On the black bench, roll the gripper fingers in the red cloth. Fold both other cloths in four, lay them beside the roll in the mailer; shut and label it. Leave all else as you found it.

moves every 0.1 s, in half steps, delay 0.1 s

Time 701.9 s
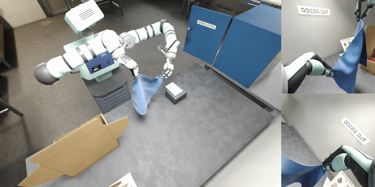C552 R485621367520597486566476429000t511535605i518543606m503541605e396595353 L523654399447577466463515592000t511467606i517458606m503459606e534632508

R482528496503504498500 L506490505502498483500e494466502
R480528497 L505490504502498483500e496472501
R482530499503504500500 L505490504502498483500
R484532499504504499500 L505490504502498483500
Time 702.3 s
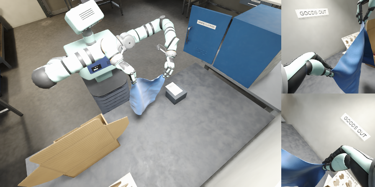C552 R482628366521597487564477427000t511535605i518543606m503541605e393597351 L525653400458584466464519591000t511467606i517458606m503459606e533626509

R484532499503504498500 L505492504502498483500
R484534499503504498500 L504494502502498483500
R486536501503504498500 L502492503502498483500
R486536501 L502492503502498483500
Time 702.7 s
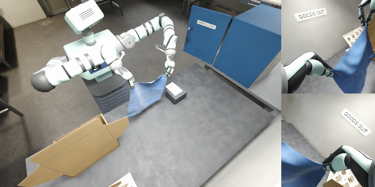C552 R479636366522597489561477424000t512535605i518543606m503541605e392600348 L527652400469589467465521591000t511467606i517458605m503459606e532621509

R486536501503504498500 L501494502502498483500
R487538503 L500494500502500483500
R487538503503504500500 L500494500501500484500
R488532501504504499500 L500494500502498486500
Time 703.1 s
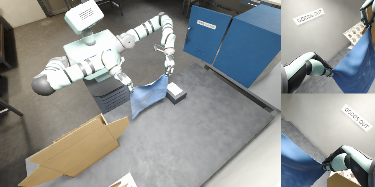C552 R477645366523597490559478422000t512535605i518543606m503541605e391603346 L529652400481593468467524591000t511467606i517458605m503459606e532620509

R491528502 L500494500501498489500
R494520502 L497494500501500492500
R494512502502502499500 L496496501501500494500
L497496502499500496500
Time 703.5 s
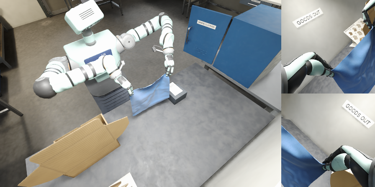C552 R476651366523597492557479421000t512535605i518543606m503541605e391606345 L529651399487594469468525591000t511467606i517458605m503459606e532621508

R496500501
hold
hold
hold
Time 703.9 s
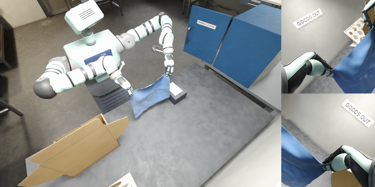C552 R476651366523597492557479421000t512535605i518543606m503541605e391606345 L529651400488594469469526591000t511467606i517458605m503459606e532620508

hold
hold
hold
hold
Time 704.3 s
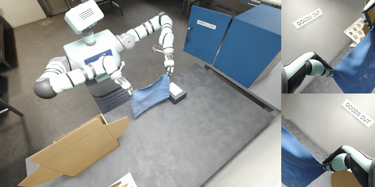C552 R476651366523597492557479421000t512535605i518543606m503541605e391606345 L529651400488594469469526591000t511467606i517458605m503459606e532620508

hold
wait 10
R495500504 L495502504502500499500
R493506508498500501500 L492506506
R492512509 L492510509502498499500
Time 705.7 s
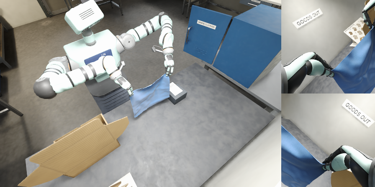C552 R476651366523597492557479421000t512535605i518543606m503541605e391606345 L529652400488595469469526591000t511467606i517458605m503459606e532620508

R491514512 L491514512
R491520512 L490520513500500497500
R490524510 L489524511502500496500
R492528509501502502500 L492526509
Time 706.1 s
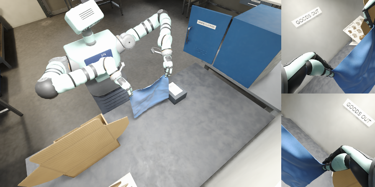C552 R475656369523597491557479421000t512535605i518543606m503541605e393608345 L528657402490595470468525591000t511467606i517458605m503459606e529615510

R493530508 L493528508502500499500
R495530506 L495530506
R497530502498500501500 L495528504502500499500
R498530497 L497530500
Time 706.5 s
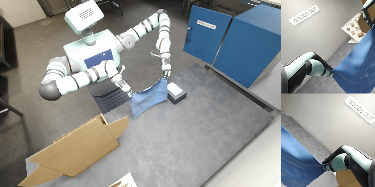C552 R474662370522597491557480420000t512535605i518543606m503541605e395610345 L527663403491595471468525592000t511467606i517458605m503459606e530616510

R500530493 L501530494500498497500
R504528489 L504528489502498496500
R506522485501502502500 L506522485
R510516480 L510516480
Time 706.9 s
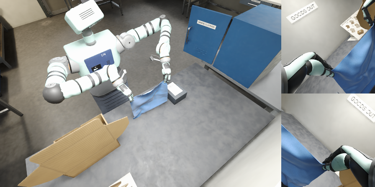C552 R475670368521597491557480420000t512535605i518543606m503541605e396616344 L528671401493596472468524592000t511467606i517458605m503459606e534630508

R512514476 L513514477502500499500
R514512472498500501500 L513512475
R514512472 L514510472500500497500
R515512473 L514510472502500496500
